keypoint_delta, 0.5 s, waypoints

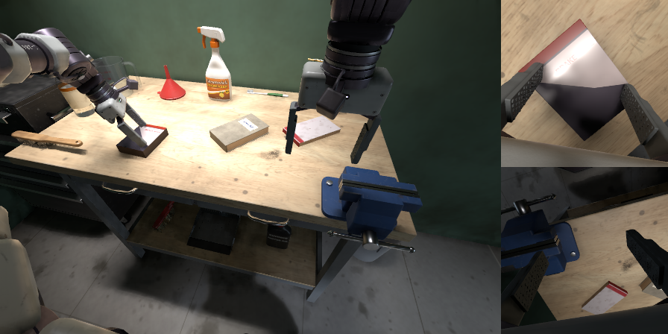R 127 247 290, 0 100 0, -97 0 23, 104. L -354 409 569, 33 93 12, 34 0 -94, 103. Camera 1359, 0 71 71, 100 0 0

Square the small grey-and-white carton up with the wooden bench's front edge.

R489504517499502545493499481 L494481494499501494496502503
